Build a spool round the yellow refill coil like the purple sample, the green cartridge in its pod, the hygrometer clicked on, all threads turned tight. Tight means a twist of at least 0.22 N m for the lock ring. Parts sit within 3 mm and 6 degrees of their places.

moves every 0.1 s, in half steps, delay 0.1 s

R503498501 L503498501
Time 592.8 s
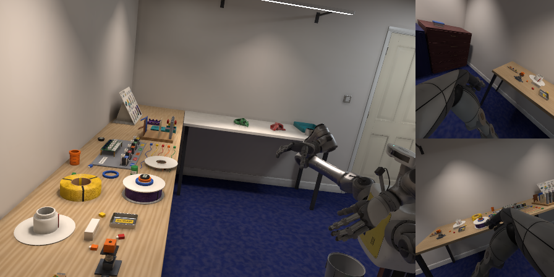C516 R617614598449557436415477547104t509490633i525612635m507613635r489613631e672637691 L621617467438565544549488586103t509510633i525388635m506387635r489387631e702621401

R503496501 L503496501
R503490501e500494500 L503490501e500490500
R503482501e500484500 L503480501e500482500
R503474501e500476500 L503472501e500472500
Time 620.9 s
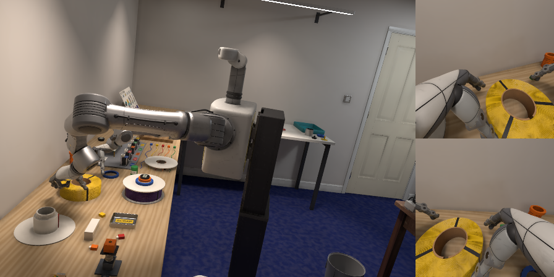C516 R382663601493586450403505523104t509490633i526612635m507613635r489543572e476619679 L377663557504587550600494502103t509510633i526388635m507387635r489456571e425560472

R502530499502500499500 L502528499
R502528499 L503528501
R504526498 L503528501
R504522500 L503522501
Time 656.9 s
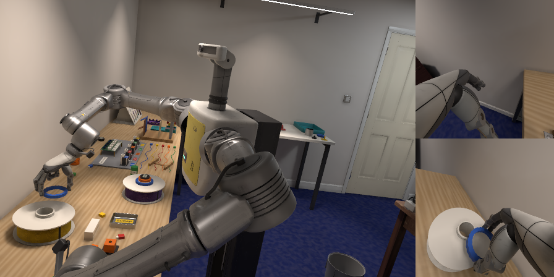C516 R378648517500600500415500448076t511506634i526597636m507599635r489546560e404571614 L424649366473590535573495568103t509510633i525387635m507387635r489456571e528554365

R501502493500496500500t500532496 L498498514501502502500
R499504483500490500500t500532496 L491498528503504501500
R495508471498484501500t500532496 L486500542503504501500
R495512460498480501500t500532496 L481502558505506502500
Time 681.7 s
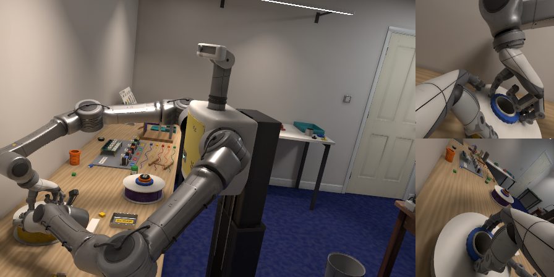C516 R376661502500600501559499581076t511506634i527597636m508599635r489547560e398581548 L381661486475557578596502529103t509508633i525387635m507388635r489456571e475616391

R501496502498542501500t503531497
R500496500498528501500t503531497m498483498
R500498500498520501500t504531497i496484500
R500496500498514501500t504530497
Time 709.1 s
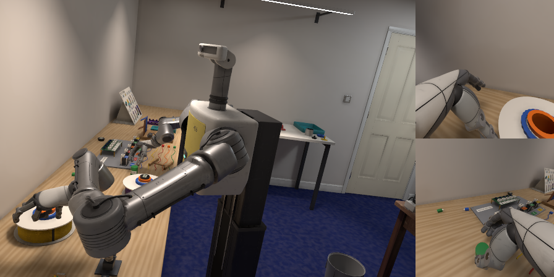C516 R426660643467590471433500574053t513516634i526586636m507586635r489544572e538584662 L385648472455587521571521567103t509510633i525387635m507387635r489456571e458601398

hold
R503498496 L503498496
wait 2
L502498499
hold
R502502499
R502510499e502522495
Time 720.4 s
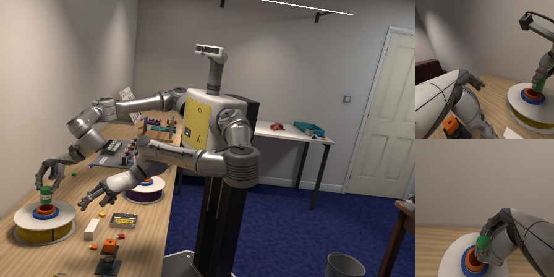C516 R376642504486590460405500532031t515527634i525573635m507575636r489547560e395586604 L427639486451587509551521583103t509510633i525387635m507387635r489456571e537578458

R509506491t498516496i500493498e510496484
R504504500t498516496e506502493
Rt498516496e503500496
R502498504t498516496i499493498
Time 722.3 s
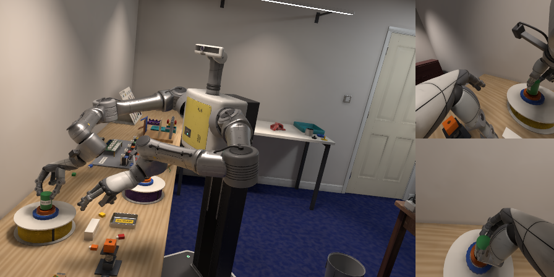C516 R377646502486590459405500531031t515527634i526572635m507575636r489547560e397585600 L427639487451587509551521583103t509510633i525387635m507387635r489456571e536578458

R502528504t498516496
R499532503t498516496
R499530503t498515496
R502520504t498515496
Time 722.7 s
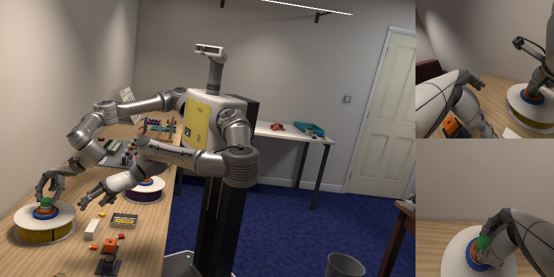C516 R377652502486590459405500532031t515527634i526572635m507575636r489547560e398589600 L427639487451587509551521583103t509510633i525387635m507387635r489456571e536578458

R504510503t498515496
R502502504t498516496
Rt498516496
Rt498516496
Rt498516496
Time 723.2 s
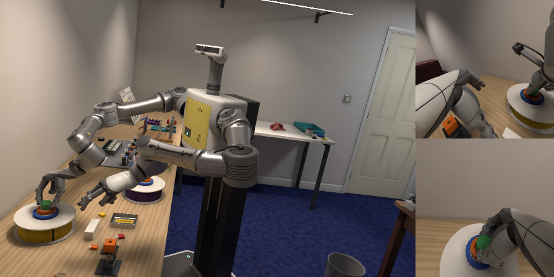C516 R377654502486590459405500531031t515527634i526572635m507575635r489547560e398590600 L427639487451587509551521583103t509510633i525387635m507387635r489456571e536578458

Rt499509498i499496499m500495499
Rt500502500i500499500m500499500
Rt500499500i500501500m500501500
hold
Ri500501500m500502500
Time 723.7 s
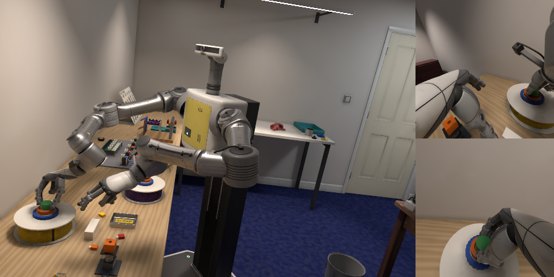C516 R377654502486590459405500531033t514525634i526573635m508575635r489547560e398590600 L427639487451587509551521583103t509510633i525387635m507387635r489456571e536578458

Rt500500499i500502500
Rt500497500i500504500m500506501
Rt499493500i500508500m500509501r500498504
Rt499494500m499510500r500499505
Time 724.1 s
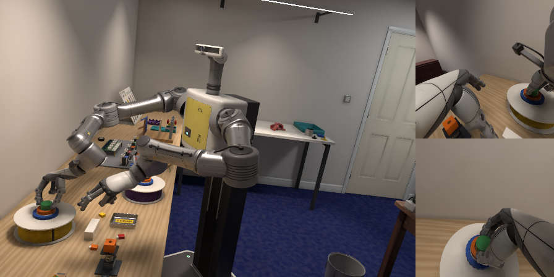C516 R377655502486590459405500531036t514523634i526575635m508576635r489547560e398590600 L427639487451587509551521583103t509510633i525387635m507387635r489456571e536578458

Rt500497500m499508500r500499506
Rm499506500r500499506
Rm500500501r500499505
R502496504m500497500r500498504
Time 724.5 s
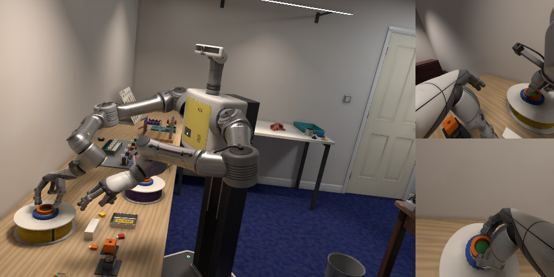C516 R377655502486590459405500531050t513518634i526582635m507586635r489545567e398590600 L427639487451587509551521583103t509510633i525387635m507387635r489456571e536578458

R502490504m500496500
R501486511t499497500i499505500m500501500
R498484523t499495500i499507500m500505500r500500501
R496484539500502500500i500506500
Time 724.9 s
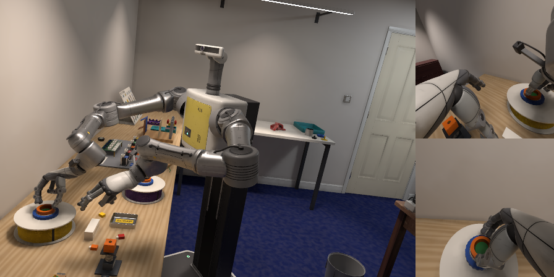C516 R377654503486590459405500532049t513518634i526583635m507584635r489543571e397590601 L427639487451587509551521583103t509510633i525387635m507387635r489456571e536578458

R493482556500504500500
R492484572500506500500
R490490591500506500500e464500570
R488494603499508498500e464504583
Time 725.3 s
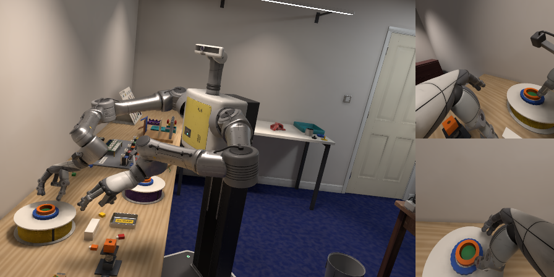C516 R375650514485590459406500534059t513514634i526589635m507589635r489543572e392587610 L427639487451587509551521583103t509510633i525387635m507387635r489456571e536578458

R485496609499508498500e466502589
R486498611500508500500
R486500612500508500500 L502498504
R486500612500508500500
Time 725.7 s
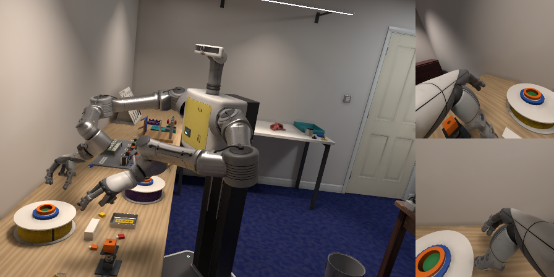C516 R373650533483589459408500538059t513514634i526589635m507589635r489543572e384587628 L427639487451587509551521583103t509510633i525387635m507387635r489456571e536578458

R486500612499508498500
R488500612499508498500
R486498612499508498500
R486498611502508499500
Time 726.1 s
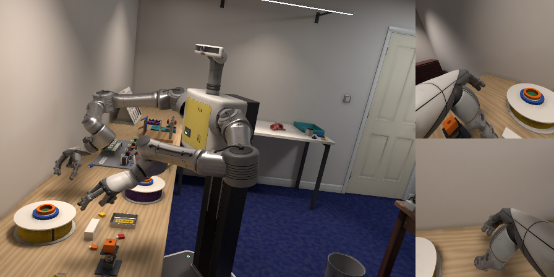C516 R370650556481589459410501543059t513514634i526589635m507589635r489543572e380585649 L427639487451587509551521583103t509510633i525387635m507387635r489456571e536578458

R486498611502508499500
R486500611500510500500
R486500611500510500500
R487498610502508499500
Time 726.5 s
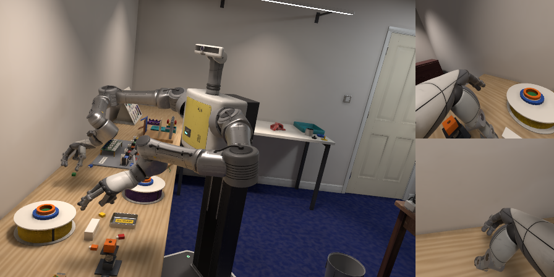C516 R367650579479589460413501548059t513514634i526589635m507589635r489543572e381581670 L427639487451587509551521583103t509510633i525387635m507387635r489456571e536578458

R489498609503508501500
R487498610503508501500
R487500610503510501500
R487498610503510501500
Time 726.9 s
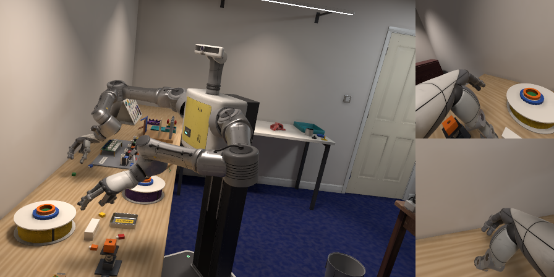C516 R363650605476589462416500554059t513514634i526589635m507589635r489543572e387575690 L427639487451587509551521583103t509510633i525387635m507387635r489456571e536578458

R489498609504510503500
R488498607504508503500
R488498607505508502500
R488498607505510502500
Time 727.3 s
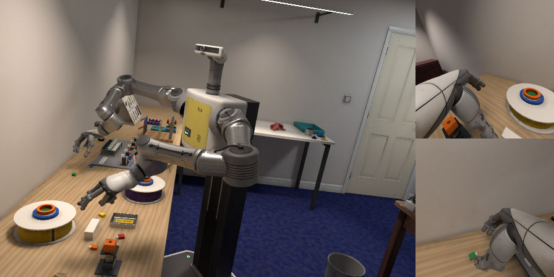C516 R360650629472589465420498560059t513514634i526589635m507589635r489543572e396568708 L427639487451587509551521583103t509510633i525387635m507387635r489456571e536578458

R488498607505510502500
R486498608505510502500
R486498608505510502500
R488498607505510502500
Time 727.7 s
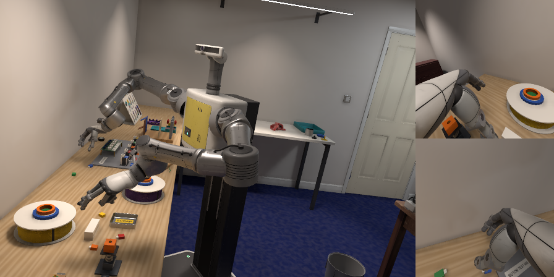C516 R357650652469590471424495565059t513514634i526589635m507589635r489543572e407559720 L427639487451587509551521583103t509510633i525387635m507387635r489456571e536578458

R488500607505508502500
R488502607505508502500
R488504607506510499500
R487506605505510496500
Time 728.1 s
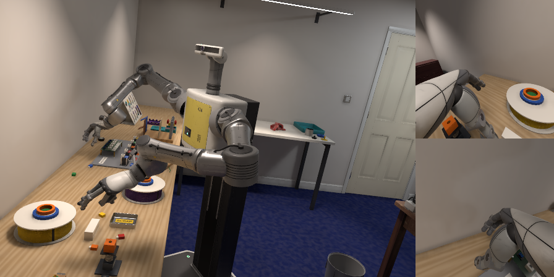C516 R353651675466591476429492569059t513514634i526589635m507589635r489543572e418551728 L427639487451587509551521583103t509510633i525387635m507387635r489456571e536578458

R487510605506508493500
R487514605507508490500
R485518604506508489500
R486520606505508487500
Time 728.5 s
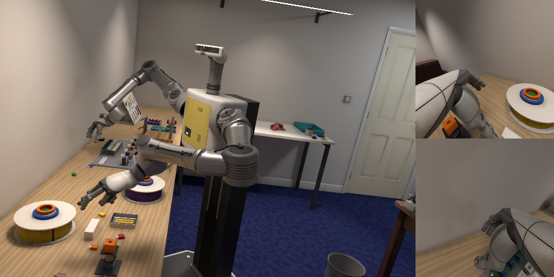C516 R350653697469593481432492573059t513514634i526589635m507589635r489543572e424546731 L427639487451587509551521583103t509510633i525387635m507387635r489456571e536578458

R487520605507508486500
R485518604507508488500
R485520604507508488500
R487520603506508489500
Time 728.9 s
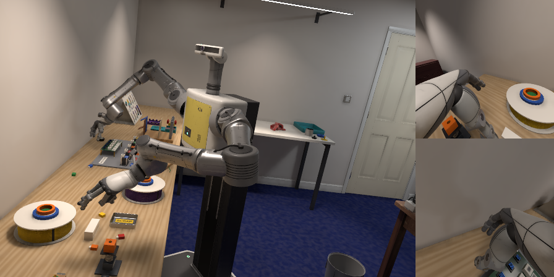C516 R347659720478597487436496577059t513514634i526589635m507589635r489543572e425545732 L427638487451587509551521583103t509510633i525387635m507387635r489456571e536578458

R487518603507508488500
R487520603507508488500
R485520604507508488500
R487520603507508488500
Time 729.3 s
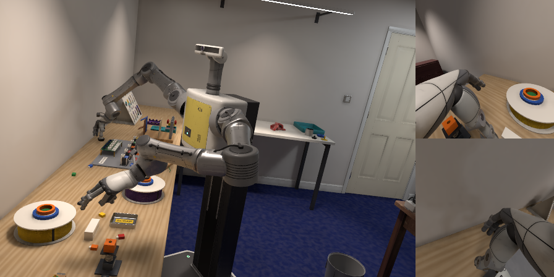C516 R344663740486599492440498580059t513514634i526589635m507589635r489543572e423549732 L427638487451587509551521583103t509510633i525387635m507387635r489456571e536578458

R486516597507508488500
R488516587507508490500e476546491
R492512572506506493500e479542492
R492508554505504496500e483536492
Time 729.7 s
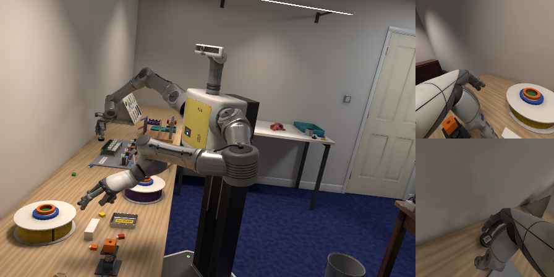C516 R341668761496600496445501583059t513514634i526589635m507589635r489543572e419558731 L427638487451587509551521583103t509510633i525387635m507387635r489456571e536578458

R498506538505502496500e487530495
R499504521e491520495
R502500510e497510499
hold
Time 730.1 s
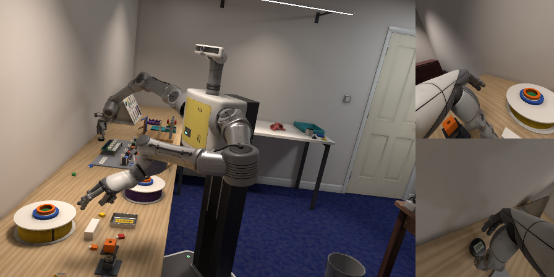C516 R340670773500600499447501585059t513514634i526589635m507589635r489543572e417564730 L427638487451587509551521583103t509510633i525387635m507387635r489456571e536578458

hold
hold
hold
hold
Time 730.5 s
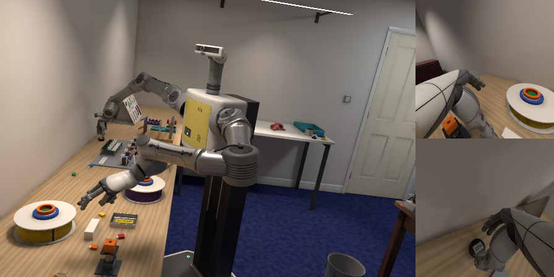C516 R340670773500600500447500585059t513514634i526589635m507589635r489543572e417564730 L427639487451587509551521583103t509510633i525387635m507387635r489456571e536578458

R503496496
R505496496
hold
hold
R502504499
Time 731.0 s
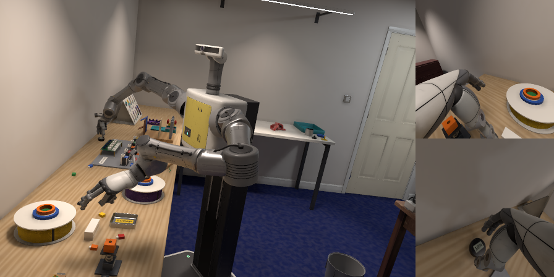C516 R340670772500600500447500585059t513514634i526589635m507589635r489543572e417564730 L427639487451587509551521583103t509510633i525387635m507387635r489456571e536578458

R501510497502502499500
R503518496
R504520498
R504518500
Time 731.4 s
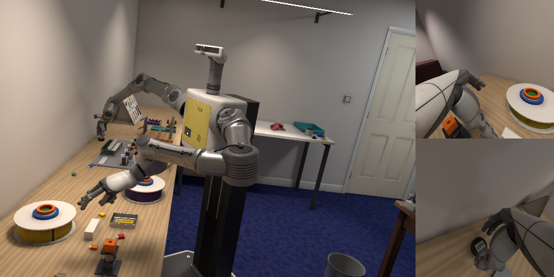C516 R340672772500600500447500585059t513514634i526589635m507589635r489543572e416566729 L427638487451587509551521583103t509510633i525387635m507387635r489456571e536578458

R503512501
R502504499
hold
hold
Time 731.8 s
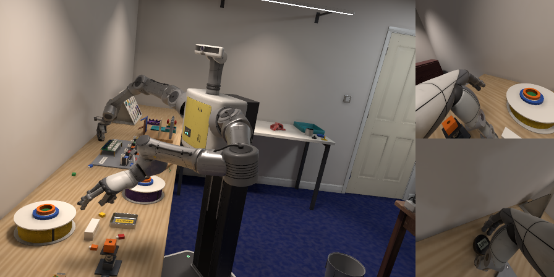C516 R340676772500600500448500585059t513514634i526589635m507589635r489543572e415568729 L427638487451587509551521583103t509510633i525387635m507387635r489456571e536578458

Rt500503500i500498500m500498500
Rt501507500i500495500m500495500
Rt502510500i500491500m500492500
Rt502511500i500490500m500490500
